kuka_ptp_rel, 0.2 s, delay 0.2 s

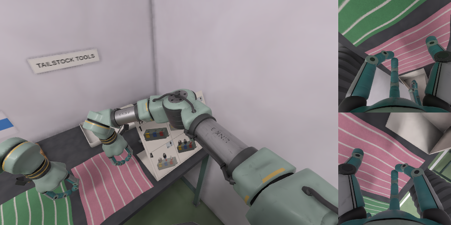R joints 88 2 -107 69 -122 98 23, 556 -11 108, 5 -18 -98, -97 -26 0, 50, tips 0 -80 147, 8 5 147, -9 5 147. L joints 89 43 -107 102 -112 73 53, 502 191 108, 5 -18 -98, 96 26 0, 51, tips 0 80 146, 9 -5 147, -9 -5 146. Torso joints 476. Base. Camera 108 -32 666, 74 -31 -60, -39 -92 0

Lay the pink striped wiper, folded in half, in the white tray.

R: PTP_REL {A1 -3.11, A2 0.05, A3 -0.84, A4 -2.31, A5 -0.96, A6 -2.84, A7 -0.46}
R: GRIP(50.0)
L: PTP_REL {A1 -3.65, A2 -2.01, A3 -0.09, A4 -2.47, A5 -1.90, A6 -2.54, A7 1.44}
L: GRIP(50.0)
